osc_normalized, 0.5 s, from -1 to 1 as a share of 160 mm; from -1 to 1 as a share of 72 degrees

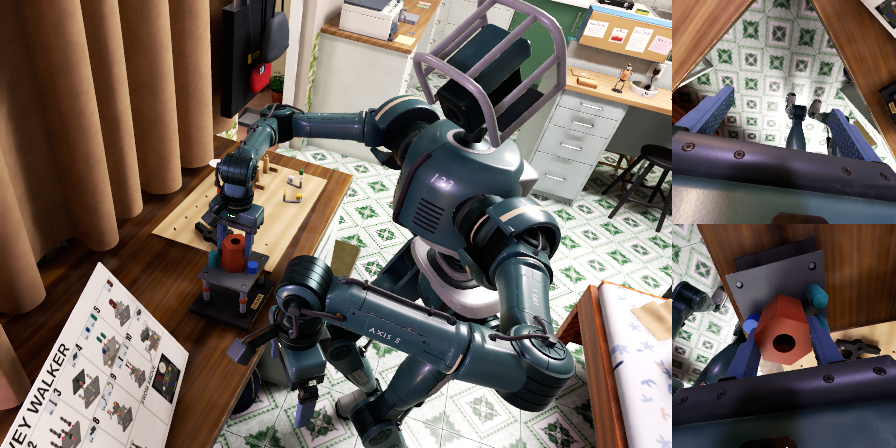R 477 -129 176, 1 0 -100, 78 -62 0, 51. L 496 310 292, 0 0 -100, 0 -100 0, 110. Base. Camera 672 685 930, -37 -69 -62, -92 37 15

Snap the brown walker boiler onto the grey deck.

[0.000, 0.001, -0.026, 0.000, 0.000, 0.000, -0.21, 0.000, 0.000, 0.000, 0.000, 0.000, 0.000, -1.00, 0.000, 0.000, 0.000]
